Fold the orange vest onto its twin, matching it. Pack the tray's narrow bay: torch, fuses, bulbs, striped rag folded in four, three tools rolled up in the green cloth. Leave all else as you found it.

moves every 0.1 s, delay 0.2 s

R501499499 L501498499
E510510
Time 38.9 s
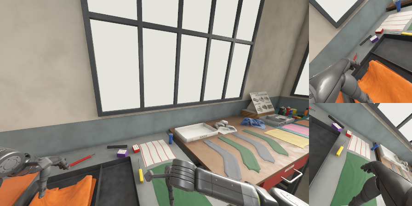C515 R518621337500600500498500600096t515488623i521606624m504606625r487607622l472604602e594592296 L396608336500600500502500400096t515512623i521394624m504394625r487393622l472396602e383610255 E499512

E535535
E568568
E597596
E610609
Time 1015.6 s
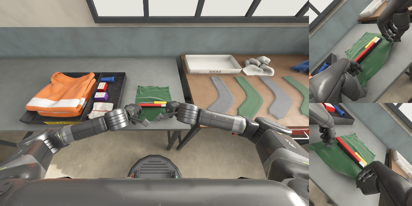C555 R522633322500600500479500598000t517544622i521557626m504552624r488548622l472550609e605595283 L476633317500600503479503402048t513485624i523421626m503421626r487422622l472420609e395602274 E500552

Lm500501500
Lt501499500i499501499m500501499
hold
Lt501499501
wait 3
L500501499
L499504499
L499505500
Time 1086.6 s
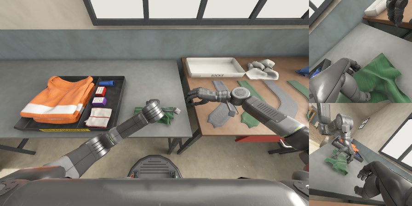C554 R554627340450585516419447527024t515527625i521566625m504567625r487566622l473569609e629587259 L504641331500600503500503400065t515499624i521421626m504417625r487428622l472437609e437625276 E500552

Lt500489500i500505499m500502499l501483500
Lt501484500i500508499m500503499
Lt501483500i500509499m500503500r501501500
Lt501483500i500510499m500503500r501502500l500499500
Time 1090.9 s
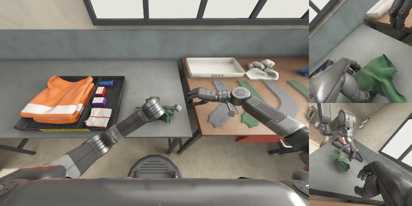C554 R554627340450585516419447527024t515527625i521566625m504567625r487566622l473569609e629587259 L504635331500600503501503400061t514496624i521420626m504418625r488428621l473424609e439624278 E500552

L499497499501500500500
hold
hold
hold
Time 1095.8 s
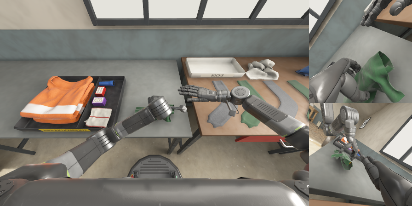C554 R554627339452586515418449526029t556604575i527643597m505653602r482645597l460623585e629586259 L504634331487599503500503400062t514495624i521420626m504418625r488429621l473424609e443621282 E500552

R495497491498495493500t499500500 L498498499500500497500
R493497491498494493500
R493498492498494492500 L499498500500500498500r500501500
R492498493499494492500 L499499500501500498500
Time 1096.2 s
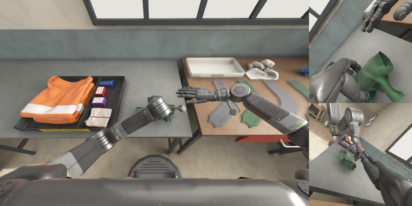C554 R553626335460591509411458521030t555604574i527643597m505653602r482645597l460623585e629584261 L504633331489599503500503400062t514495624i521420626m504418625r488428622l473424609e442622282 E500552

R493498494499495493500 L499499499501500497500
R492498494499494493500 Lr500499500e496500500
R491499494499494493500 L499498499500500498500
R490499495499493493500 L499498500500500498500
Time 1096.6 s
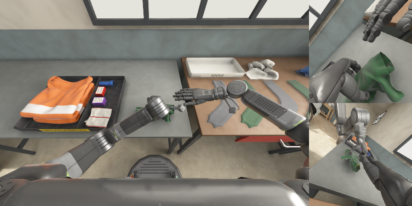C554 R551626333467594505407467515030t555604574i527643597m505653602r482645597l460623585e629583264 L504634331492600503500503400062t514495624i521420626m504418625r488429621l473424609e442622281 E500552

R489499495499493494500 L499498500500500497500r500501500
R489499496500493494500 L499498499501500497500
R487499495500494494500 L498498499501499497500
R486501494500495493500 L498499499501499497500
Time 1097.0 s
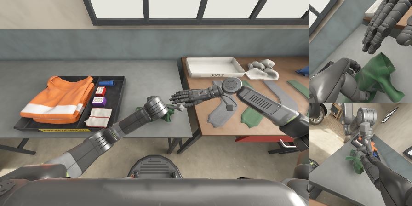C554 R547626331476597502403476507030t555604574i527643597m505653602r482645597l460623585e627583268 L504634331495600503500503400061t514495624i521420626m504418625r488428622l473424609e441622281 E500552

R487502494500496494500 L499499500500500497500r500499500
R490504495500498495500 L499499500500500497500
R493505497 L499498499
R495505497 L499498499500500498500r500501500
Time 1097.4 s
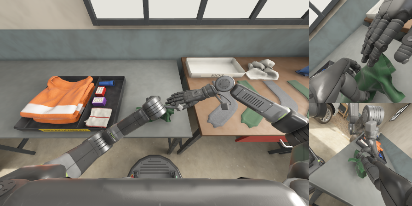C554 R543628329484599500401484500030t555604574i527643597m505653602r482645597l460623585e624584273 L504634331498600503500503400061t514495624i521420626m504418625r488428622l473424609e440623280 E500552

R497504498500500499500
hold
Lr500499500
hold
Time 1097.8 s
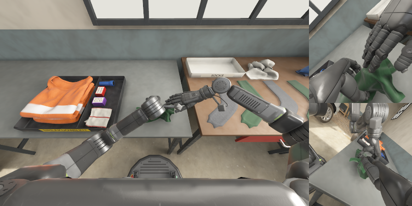C554 R542630328486599500401486500030t555604574i527643597m505653602r482645597l460623585e623585274 L504634331500600503500503400061t514495624i521420626m504419625r488429622l473424609e439623279 E500552

hold
Lr500501500
hold
R498498498
Lr500499500
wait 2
R500501499 Lr500501500
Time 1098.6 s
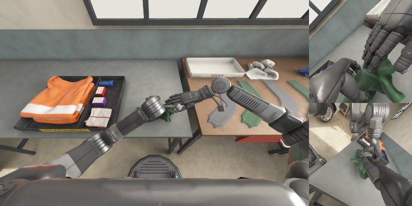C554 R541630328486599500401486500030t555604574i527643597m505653602r482645597l460623585e623584274 L504634331500600503500503400061t514495624i521420626m504419625r488428622l473424609e439623279 E500552

R500502499
R500503499 L499498499
R500503499
R499503499 L499497499r500499500
R499503499500500501500 L499497499
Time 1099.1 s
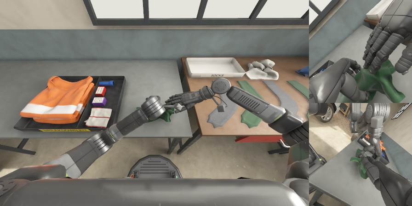C554 R542631328486599500401486500030t555604574i527643597m505653602r482645597l460623585e623585274 L504634331500600503500503400061t514495624i521420626m504419625r488429622l473424609e439623279 E500552

L499496499501500500500
L499495499r500501500
L499494499
L499494499
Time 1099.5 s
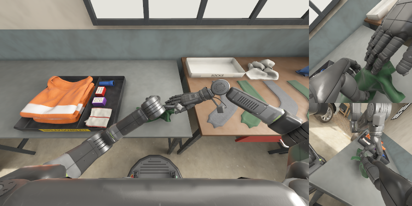C554 R542632328485599500401485500030t555604574i527643597m505653602r482645597l460623585e623585273 L504633331500600503500503400061t514495624i521419626m504419625r488428622l473424609e439623279 E500552

L499494499r500499500
R500500499 L499493500
Ri500499501 L500493500r500500499l500501500
L499495499t502481497i499514498m500508500r500503499l500504500
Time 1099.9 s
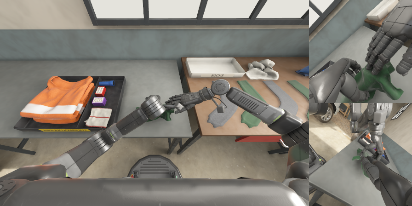C554 R542632328485599500401485500030t555604574i527644596m505653602r482645597l460623585e623585273 L504631331500600504500504400059t514493624i522420626m504420625r488428622l473424609e440623280 E500552

R499499500 Lt501488497i500510499m500509499r500502500l500509500
Lt499506502i500494502m500499501l500501500
Lt498505503i500496502m500501501r500503501l500504500
Li500499502m500502501r500504500l500505500
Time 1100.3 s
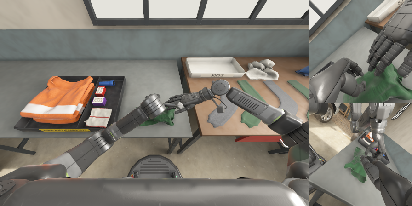C554 R542632328485599500401485500029t555604574i526643597m505653602r482645597l460623585e623585273 L504629331500600504500504400016t517466621i521441623m504430624r488430621l473429609e440623281 E500552

Lt499498501i500502501r500505500l500505500
Lt500496500i500504500m500504500r500505500l500505500
Lt500496500i500505500m500504500r500504500l500505500
Lt500496500i500505500m500504500r500505500l500505500
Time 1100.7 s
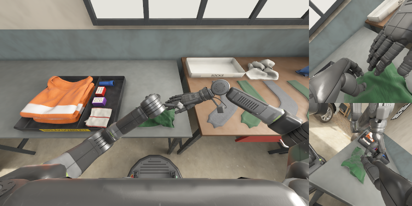C554 R542632328485599500401485500029t555604574i526643597m505653602r482645597l460623585e623585273 L504630331500600504500504400022t515471624i521438625m504432625r488434621l473434609e440623281 E500552

Lt500496500i500505500m500504500r500505500l500506500
Lt500496500i500505500m500504500r500505500l500506500
Lt500496500i500505500m500504500r500505500l500506500
Lt500496500i500505500m500505500r500505500
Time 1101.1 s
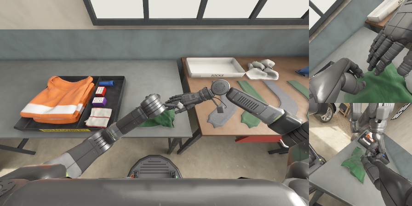C554 R542632328485599500401485500029t555604574i526643597m505653602r482645597l460623585e623585273 L504630331500600504500504400012t515466624i521443625m504437625r488440622l472441609e440623281 E500552

Lt500496500m500505500r500505500
Lt500496500m500505500r500504500
R499499499500501500500 L498498499t500506500i500489500m500496500r500492500l500490500
R499497499500504500500 L497497499t500513500i500485500m500489500r500484500l500487500
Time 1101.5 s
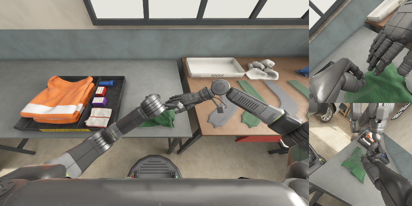C554 R542632328485599500401485500029t555604574i526643597m505653602r482645597l460623585e623585273 L504630331500600504500504400000t515461624i521449626m504443625r488447622l472447609e440623281 E500552

R498496499500507499500 L495496500t500518500i500481500m500485500r500481500l499485500
R497494500500510499500 L493495500501500500500t500518500i500481500m500483500r500482500l500484500
R497494500500513499500 L491493499t500518499i500482499m500482500r500487500l499480500
R496493499500516499500 L489492498t500518500i500482499m500482500r500485500l501480499
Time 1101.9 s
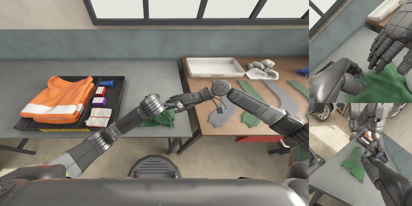C554 R542631328486599501401486507029t555604574i526643597m505653602r482645597l460623585e624585272 L503629331500600504500504400029t515475625i521431626m504431625r488430622l472432610e439622281 E500552

R496493499500518499500 L487493499t500518500i500483500m500483500r500482500l501483497
R495493499500519499500 L486496499501500500500t500518500i500484500m500483500r500480500l501486495
R495495499500519499500 L486498499t500517498i500484499m500483500r500482500l500487494
R495496499500518499500 L487499499r500488499
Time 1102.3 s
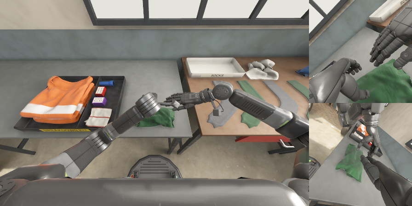C554 R541629328488599503405488529029t555604574i526643597m505653602r482645597l460623585e627582269 L499626331500600505500505400076t515498625i521407626m504408625r488408622l472406608e436622280 E500552

R495496500500518499500 L486499499t500505499
R494496500499519499500 L486499499
R494497500499519499500 L486499499501500500500
R494497499500519499500 L486499500
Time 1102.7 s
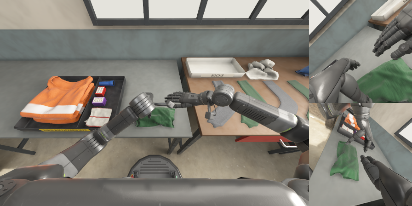C554 R539628328490599506413489549029t555604574i526643597m505653602r482645597l460623585e627582268 L494626330500600506500506400096t515512623i521394624m504394625r487393621l472397603e433622279 E500552

R494497499500519499500 L486499500
R494497500499519499500 L486499499
R494498500499519500500 L486500499
R494498500500519500500 L486500499
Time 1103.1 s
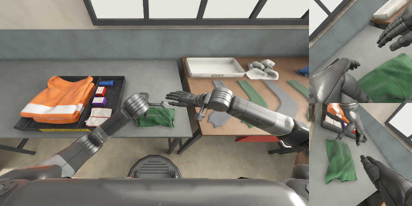C554 R538627328493600507429490570029t555604574i526643597m505653602r482645597l460623585e626585269 L489626330500600506500506400096t515512623i521394624m504394625r487393621l472396603e428622277 E500552

R493498500500518499500 L485499499
R493498500499519499500e485513513 L485499499
R493498500499519499500 L486499499
R494498500500519500500 L485500500501500500500e484497496
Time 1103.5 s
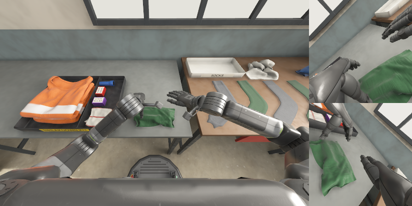C554 R536627328495600508450491586029t555604574i526643597m505653602r482645597l460623585e621591271 L484626330500600506500506400096t515512623i521394624m504394625r487393621l472396603e423622275 E500552

R494498500500518500500 L485500500e484497495
R493499500499518499500 L485499499e485497494
R493499500499517499500 L487499499
R494499500499515499500 L488500499
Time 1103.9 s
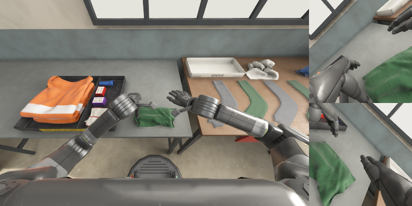C554 R533626328497600508474492596029t555604574i526643597m505653602r482645597l460623585e615597276 L478626330500600507500507400096t515512623i521394624m504394625r487393621l472396603e418621273 E500552

R495499499500512500500 L490500499
R496499499500509500500 L493499499
R498500499500505500500 L496499500
L498499500
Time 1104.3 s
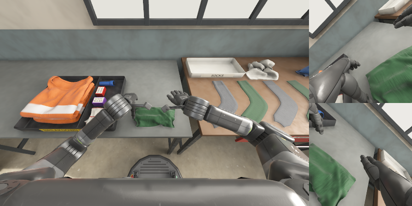C554 R531626328499600507496493600029t555604574i526643597m505653602r482645597l460623585e606603281 L473626330500600507500507400096t515512623i521394624m504394625r487393621l472396603e413621271 E500552

R500499500
hold
hold
hold
hold
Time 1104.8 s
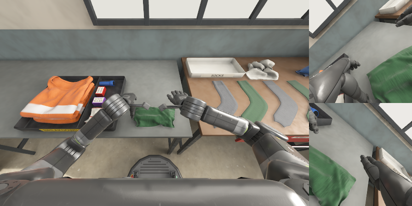C554 R531626328500600507499493600029t555604574i527643597m505653602r482645597l460623585e605603282 L472626330500600507500507400096t515512623i521394624m504394625r487393621l472396603e413621270 E500552

R500500500
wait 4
Rt511493504i499496505m500498502r500499501
Rt523468521i498489512m500487511r501494506l501499501
Rt514438539i496474522m499473519r503487512l503495507
Rt478416544i496473519m499461518r504477517l507489512
Rt441416528m500471511r504469518l509486513
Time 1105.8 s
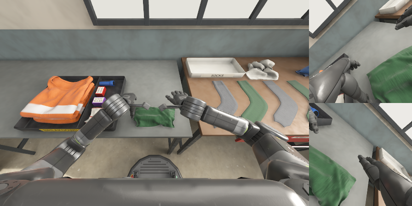C554 R531626328500600507499493600035t568594580i526638603m505648607r482643599l461622586e605603282 L472626330500600507500507400096t515512623i521394624m504394625r487393621l472396603e413621270 E500552

Rt447446510i498487506m500482504l507491508
Rt467473498r501487505l504494504
Rt491490497l502496503
Rt497496499i500498501
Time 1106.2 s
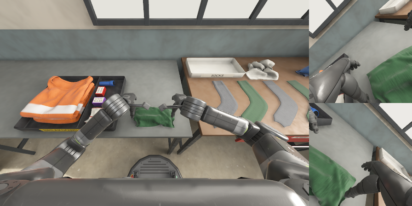C554 R531626328500600507499493600096t526497625i521611622m504610625r487611621l470609599e605603282 L472626330500600507500507400096t515512623i521394624m504394625r487393621l472396603e413621270 E500552

R500499500
hold
hold
R500502500499501500500 L501502499499500499500
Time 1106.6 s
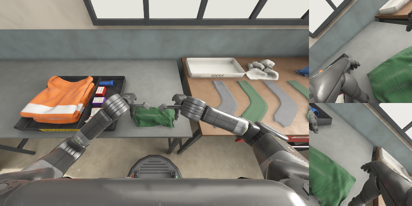C554 R531626328500600507499493600096t516487623i521606624m504607625r487607622l472604602e605603282 L472626330500600507500507400096t515512623i521394624m504394625r487393621l472396603e413621270 E500552

R499505500498501501500 L503505498498500498500
R497509499497500502500 L504509497497500497500
R497512499497500503500 L504513497497500497500
R497517499497500503500 L503517497497500497500
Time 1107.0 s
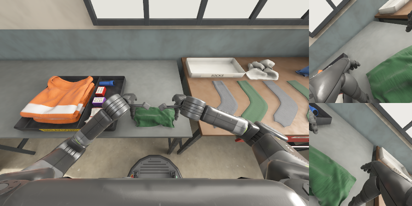C554 R531628329499600505500495600096t516488623i521606624m504607625r487607622l472604602e605604281 L473628329502600506500506400096t515512623i521394624m504394625r487393621l472396603e413621269 E500552

R498520500498500502500 L503520498498500497500
R499519500499500501500 L501519499
R500517500 L500517499
R500513499 L500513499
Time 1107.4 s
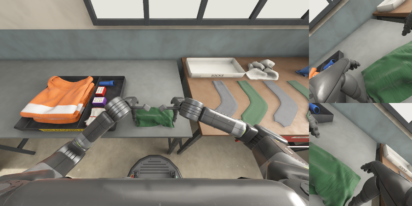C554 R529635328496600502500498600096t516488623i521606624m504607625r487607622l472604602e605606278 L475635328505600502500502400096t515512623i521394624m504394625r487393621l472396603e412623265 E500552

R500509499 L500509500
hold
R500501500
hold
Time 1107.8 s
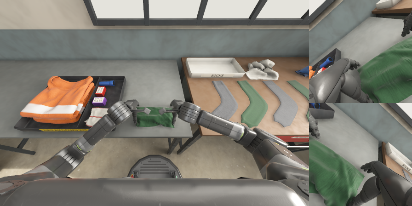C554 R529639328495600502500498600096t516488623i521606624m504607625r487607622l472604602e605608276 L475640328506600502500502400096t515512623i521394624m504394625r487393621l472396603e412624263 E500552

hold
R500500500 L500500499
R500501500 L500501499
R500502500 L500502500
R500502500 L500502500
R500502500 L500502500
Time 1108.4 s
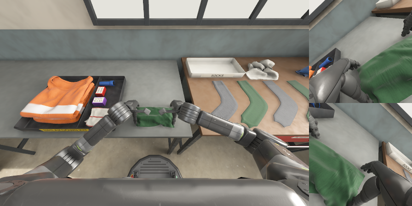C554 R530640328495600502500498600096t516488623i521606624m504607625r487607622l472604602e605608276 L475640328506600502500502400096t515512623i521394624m504394625r487393621l472396603e412624262 E500552

R500502500 L500502500
L500502500
hold
R499500499 L500500500499500500500
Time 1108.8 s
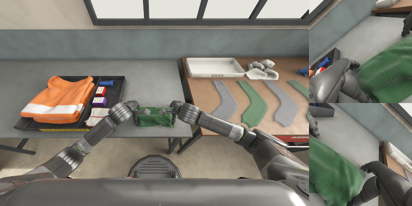C554 R530641328495600502500498600096t516488623i521606624m504607625r487607622l472604602e605608276 L475641328506600502500502400096t515512623i521394624m504394625r487393621l472396603e412624262 E500552

L500500500
hold
R500500500
Lm501500500
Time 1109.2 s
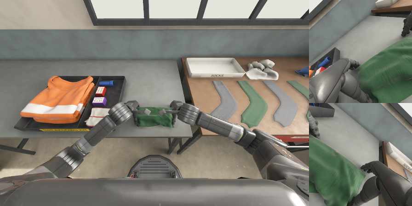C554 R529641328496600502500498600096t516488623i521606624m504607625r487607622l472604602e605608276 L475641328506600502500502400096t515512623i521394624m504393625r487393621l472396603e412624262 E500552

Rt499504501i500497501m501495500r500496500l500497502 Lt500497501i500507501m500504500r500505500l500503502
Rt499509501i500491501m500490500r500491500l500493504 Lt500491501i500513501m500510500r500511500l500507504
Rt500511501i500489501m500488500r500488500l500491505 Lt500489501i500514500m500513500r500513500l500509505
Rt500513500i500488500m500487500r500488500l501490504 Lt500488500i500512500m500513500r500513500l501509504
R500501500t500513500i500489500m500487500r500488500l501490503 Lt500488500i500506500m500513500r500513500l501511503
Rt500511500i500490500m500488500r500495500l500492502 L500501500t500489500i500506500m500512500r500506500l500505501
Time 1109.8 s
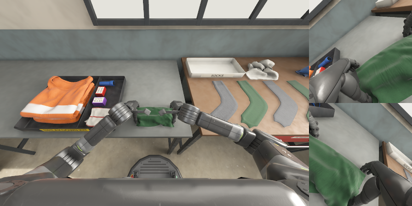C554 R529641328495600502500498600084t515497624i521595626m504598625r487595622l472596607e605608276 L475641328506600502500502400082t515502624i521409625m504403625r488405621l472405607e412624262 E500552

Rt501516500m500496500r500495500l500496501 Lt501485500i500509500m500504500r500505500l500505500
Rt502535496i500485499m500492500r500495500l500496500 Lt502467496i500519498m500507500r500505500l500504500
Rt504548487i500477496m500487498r500493500l500496500 Lt504453488i500526495m500512499r500507500l500506500
Rt503537489i500479496m500486498r500492500l500493500 Lt503464489i500522495m500514498r500509500l500508500
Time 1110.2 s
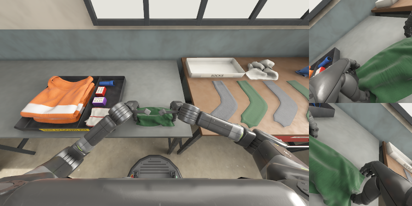C554 R529641328495600502500498600063t515507624i521584626m504586625r487587622l472587609e605608276 L475641328506600501500501400063t515493624i521417625m504414625r488415621l473413609e412624262 E500552

Rt501513495i500487497m500487498r500488500l500489500 Lt501487496i500513498m500513499r500512500l500512500
Rt499494504i500496500m500492500r500486500l500487500 Lt499505504i500505501m500508500r500513500l500513500
R500500499t498489506i500499501m500496501r500489500l500489500 L500500499t499511505i500502501m500504501r500510500l500510500
Rt498488506m500499502r500493500l500493500 L500501499t499510505i500501501r500508500l500508500
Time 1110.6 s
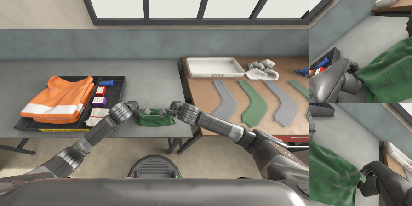C554 R530642328495600502500498600003t518549615i521563623m504571623r487576622l472578609e605608275 L475642328506600501500501400005t517453616i521439622m504428623r488426621l473424609e412624262 E500552

R499501500t499491504i500502502r500495500l500495500 Lt499509503m500501501r500505500l500505500
Rt499493502m500499501 Lt499507502i500499501r500504500
Rr500497500l500497500 Lm500501501l500502500
Rm500499501r500498500 L500502500t500504501i500499501
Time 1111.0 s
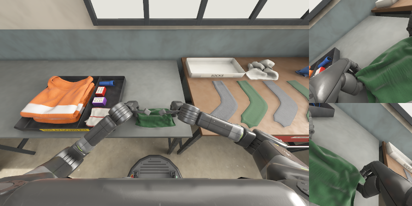C554 R529642329495600502500498600012t516538622i521563624m504567624r487564622l472566609e605608276 L475642328506600502500502400013t516465622i521441624m504432624r488438621l473436609e412624262 E500552

Rt500496502 Lt500504501r500501500
R500502499 Ll500501500
R500502499r500499500l500499500 L500502499m500500501
R500502499l500498500 Li500499500
R500501499m500499500r500498500 L500501499
Lt500503501
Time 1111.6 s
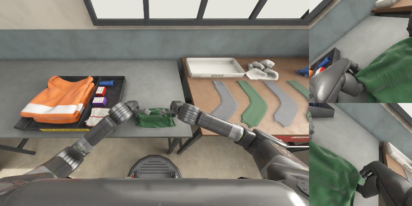C554 R529641329495600502500498600015t515535623i521564625m504566625r487561622l472563609e605608276 L475642329506600502500502400018t516469623i521440625m504432624r488440621l472439609e412624262 E500552

hold
Ri500499500
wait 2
R500500500t500496501i500501500r500501500 L499501500i500499501
R501499500t499490501i500506500m500505500r500508501l500507501 L498499500t499507501i500493501m500496501r500493501l499493501
R502496500500500501500t499482501i500514500m500513500r500513500l499513501 L497497500t499514501i500484501m500489501r500488501l500486501
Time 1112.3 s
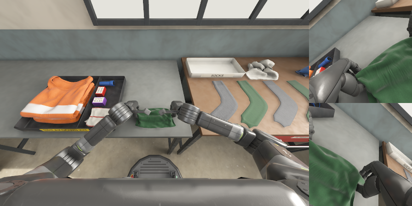C554 R529641328495600502500498600015t516534623i521563625m504565625r487559622l472561609e605608276 L475641328506600502500502400019t516470624i521439625m504432625r488440621l472439609e412624262 E500552

R503494500t500480500i500517500m500516500r500517500l500517500 L497494500501500500500t500517501i500481500m500487501r500484500l500484501
R503492500501500502500t500486500l500514499 L497491500t500512500i500486499m500489500l500485499
R503490500501500502500r500511499l501511499 L497489499501500498500r500489499l501490499
R502489499501500502500 L497489499501500497500m500498500
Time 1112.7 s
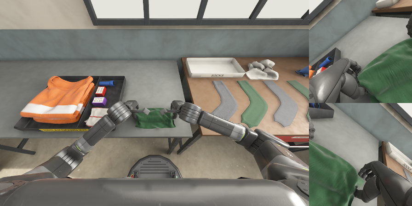C554 R530639328494600502500498600052t515514624i521581625m504581625r487577622l472579610e607607275 L474640328506600502500502400052t515487625i521420626m504420626r488425622l472421610e411624262 E500552

R502488499501500502500 L497488500501500497500r500495500
R501489500501500502500r500501500 L499489500501500498500
R500489500501500503500 L501489500501500498500
R498489500 L502488500501500498500
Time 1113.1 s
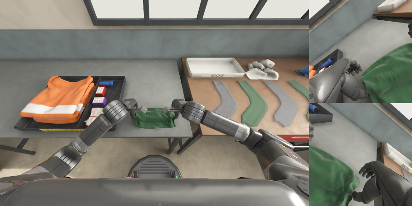C554 R531636328491600503500497600056t515511624i521582625m504582625r487583621l472585609e608606275 L473636328509600503500503400056t515489624i521418625m504417626r488417622l473415609e410623262 E500552

R497489500501500502500 L503488500501501498500
R496489500501499502500 L504489500501501498500
R496490500 L505491499
R496491500501500501500 L505492499500500499500
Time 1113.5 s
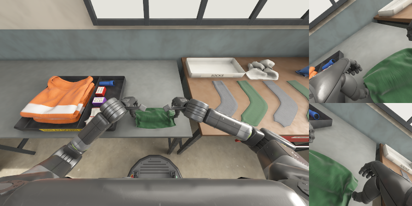C554 R530632328488599504500496600056t515511624i521582625m504582625r487583621l472585609e608605275 L474631328512599505500505400056t515489624i521418625m504417626r488417622l473415609e410623263 E500552

R496493500 L505493500500500499500
R497495500500500501500 L504494500
R497496500 L503496500500500499500
hold
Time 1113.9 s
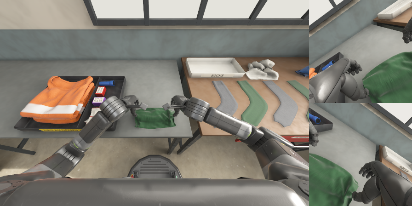C554 R529628328487599505500495600056t515511624i521582625m504582625r487583621l472585609e607605277 L476628328513599505500505400056t515489624i521418625m504417626r488417622l473415609e413623266 E500552

hold
hold
B496500500
B483500500
B469500500
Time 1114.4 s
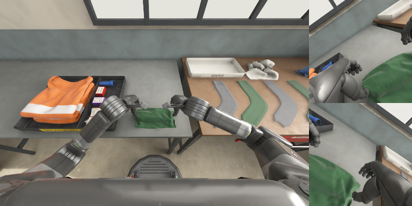C554 R528628328486599505500495600056t515511624i521582625m504582625r487583621l472585609e607605277 L477628328514599505500505400056t515489624i521418625m504417626r488417622l473415609e413623266 E500552

B460500500
B461500500
B472500500
hold
